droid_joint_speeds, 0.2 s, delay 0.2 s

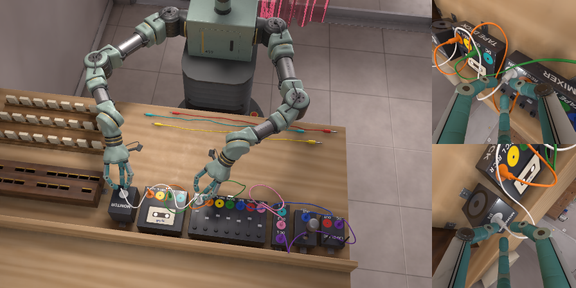R joints 94 42 -87 73 96 -64 41, 744 -274 137, 66 19 -72, 71 13 69, 24, tips 0 -19 147, 18 10 147, -18 10 147. L joints 91 20 -86 70 99 -62 28, 719 18 99, 49 -44 -75, -58 48 -66, 29, tips 0 20 147, 19 -10 147, -22 -12 148. Torso joints 227. Base. Camera 1314 124 1511, -49 -5 -87, -13 99 1

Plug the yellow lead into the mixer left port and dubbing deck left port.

[0.21, 0.00, -0.18, 0.44, 0.50, -0.76, -0.16, 0.85, 0.000, 0.000, 0.000, 0.000, 0.000, 0.000, 0.000, 0.000, 0.000, 0.24, 0.34, -0.20, 0.46, 0.56, -0.77, -0.13, 0.84, 0.000, 0.000, 0.000, 0.000, 0.000, 0.000, 0.009, 0.003, -0.001, 0.000, 0.000, 0.000, 0.00]
